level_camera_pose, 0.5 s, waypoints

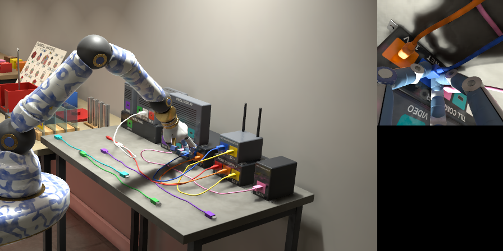R 26 613 1744, 38 83 40, -81 9 58, 7, tips 0 -21 144, -3 4 144, -9 1 149. Base. Camera 653, 2 28 96, 100 -6 0
R507653686538583540419509558007t500500500i500500500m500500500 B500500500

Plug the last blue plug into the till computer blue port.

R507654686538583540419509558020t500477499i506498500m506501495
